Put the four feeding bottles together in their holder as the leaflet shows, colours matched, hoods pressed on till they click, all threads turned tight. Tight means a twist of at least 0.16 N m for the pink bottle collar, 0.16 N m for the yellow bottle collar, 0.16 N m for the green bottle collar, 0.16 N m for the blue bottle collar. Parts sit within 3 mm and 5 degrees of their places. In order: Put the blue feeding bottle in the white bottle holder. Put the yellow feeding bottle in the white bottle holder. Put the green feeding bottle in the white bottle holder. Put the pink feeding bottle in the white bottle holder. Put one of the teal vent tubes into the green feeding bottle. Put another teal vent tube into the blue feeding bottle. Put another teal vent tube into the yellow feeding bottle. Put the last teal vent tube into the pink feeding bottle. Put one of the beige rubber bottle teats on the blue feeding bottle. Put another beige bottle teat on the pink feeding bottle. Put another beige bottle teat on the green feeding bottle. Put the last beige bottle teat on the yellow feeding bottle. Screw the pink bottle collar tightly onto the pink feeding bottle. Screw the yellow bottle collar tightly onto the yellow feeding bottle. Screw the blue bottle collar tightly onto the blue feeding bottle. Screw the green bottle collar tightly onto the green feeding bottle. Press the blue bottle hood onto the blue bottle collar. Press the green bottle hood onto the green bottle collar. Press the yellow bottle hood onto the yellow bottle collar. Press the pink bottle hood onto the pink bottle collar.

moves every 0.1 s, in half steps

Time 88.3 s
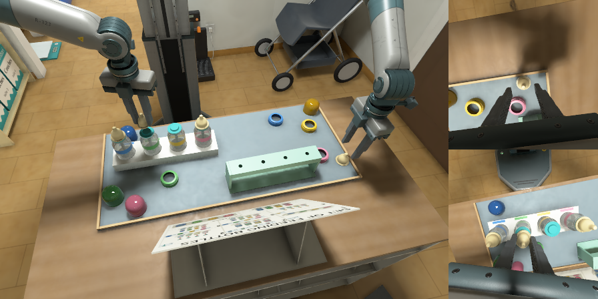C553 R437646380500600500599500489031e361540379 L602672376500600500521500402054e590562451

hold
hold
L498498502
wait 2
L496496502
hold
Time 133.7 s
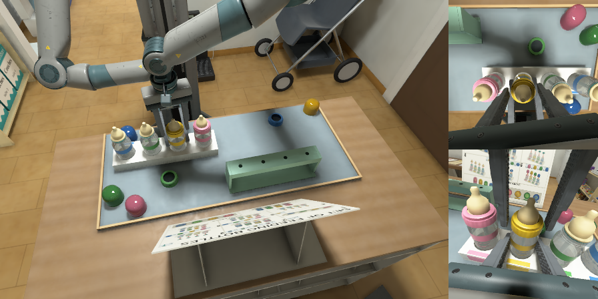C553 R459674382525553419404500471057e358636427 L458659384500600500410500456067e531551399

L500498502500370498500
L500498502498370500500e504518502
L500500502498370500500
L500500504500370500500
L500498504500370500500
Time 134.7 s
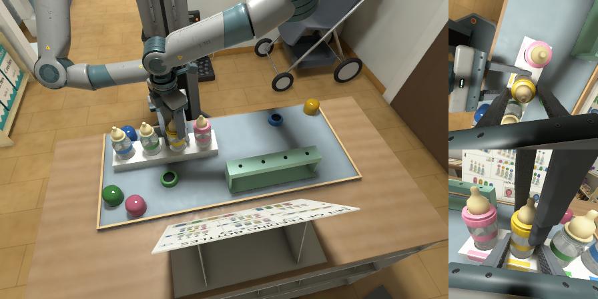C553 R459674382525553419404500471057e358636427 L458659384500600500573500432067e535561402

L500500502500370500500
L500498502500370500500
L500500502500370500500e505526507
L500498502498370500500
L500498502500370500500
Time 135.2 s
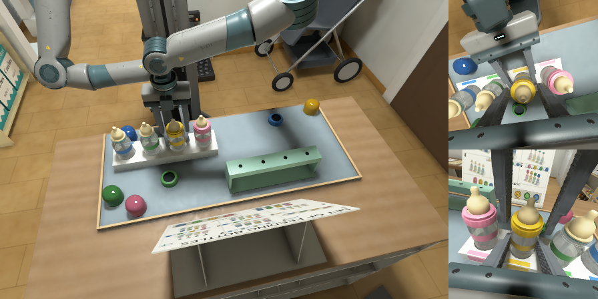C553 R459674382525553419404500471057e358636427 L458659384500600500598500521067e537566403

L500498504500370500500e505530509
L500498502500370500500
L500500502500378500500
L500498502500414500500
L500498502500454500500e500508502
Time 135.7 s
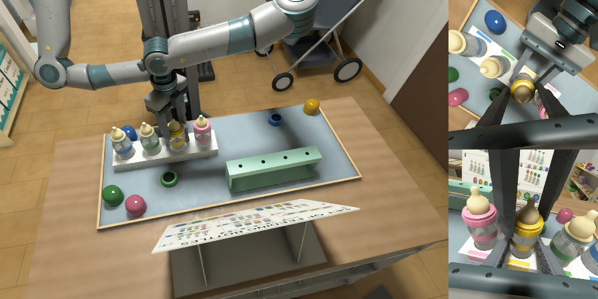C553 R459674382525553419404500471057e358636427 L458659384500600500550500587067e538572405

hold
L500498502498498500460
L500498502498500500460
L500500502500500500460
L500500502500500500490
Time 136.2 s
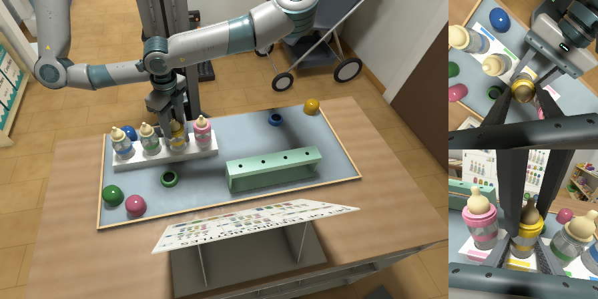C553 R459674382525553419404500470057e358636427 L458659384500600500547500588057e538572405

L500500502500500500490
L500498502500500500490
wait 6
L502500504
hold
hold
R500500500 L502500502500546500500
L502500502500594498500e493478491
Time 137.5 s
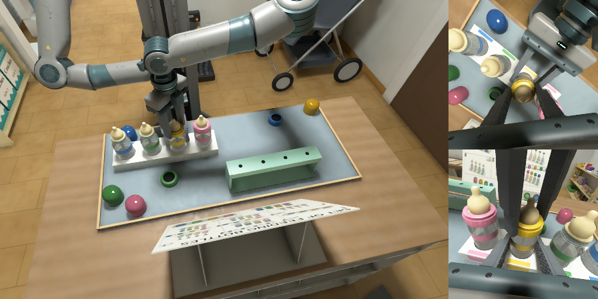C553 R459674382525553419404500470057e358636427 L458659384499600500557500582057e538572405

L502500502500630498500
L502500502500640498500
L502500502500640500500e493470491
L502500504500640500500
L502500504500640500500
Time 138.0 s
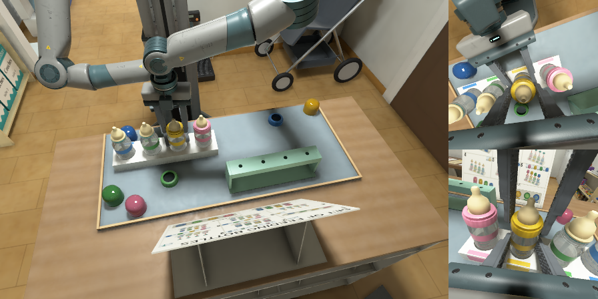C553 R459674382525553419404500471057e358636427 L458659384500600499600500494057e537566403

L500500504500640500500e489472491
L500500504502640498500
L500500504502640498500
R500498500 L500500504502640498500e491476493
L502500504502640500500
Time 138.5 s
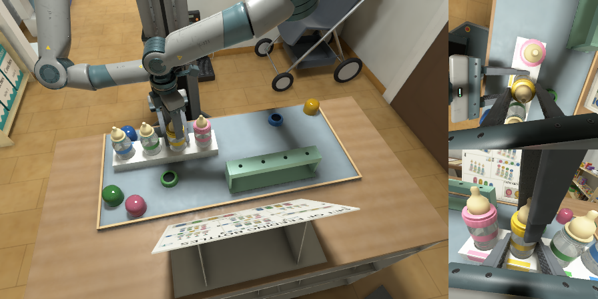C553 R459674382525553419404500471057e358636427 L458660384500600499546499411057e535560401

L502500504502640500500e489472493
L502500504502640500500
L501500506502640498500
L499500506502640498500e489482495
L499500506502640498500
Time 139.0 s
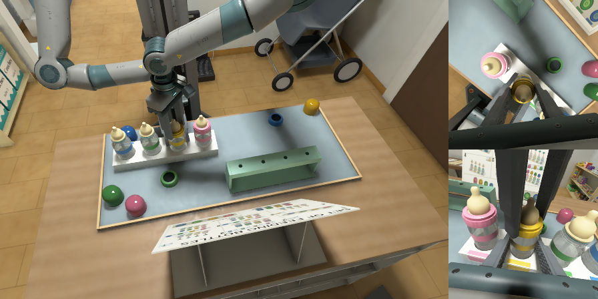C553 R459674382525553419404501471057e358636427 L458660384500600499447499415057e533555400

L499500506502642498500e487480494
L501500506502642498500
L501500506502642498500e487480494
L502500504502642498500
L502500500500640498500
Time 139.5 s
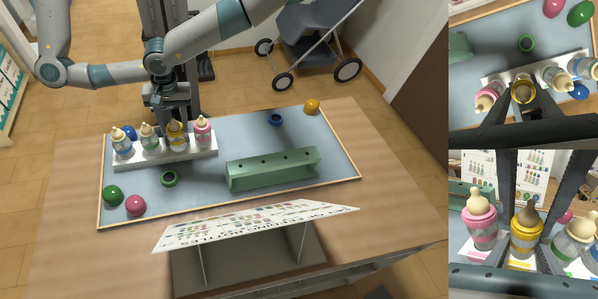C553 R459674381524553419404500471058e359635427 L458660384499600500400499502057e531550399

L504500500498642498500e487480494
L504500502500636500500
R500500504500496500507 L504500502500598500500
hold
hold
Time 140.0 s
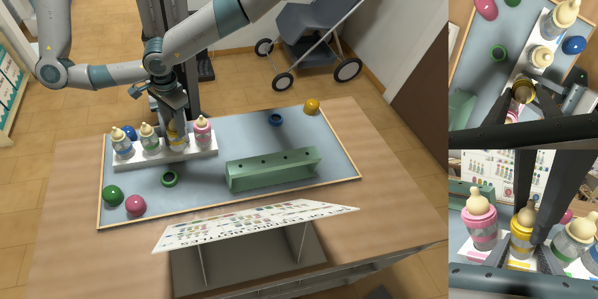C553 R459674381524553419404499471057e359636426 L458660385499600500427499568056e529547399

hold
R500498504
hold
hold
R500498504500498498517 L504500500498502498514
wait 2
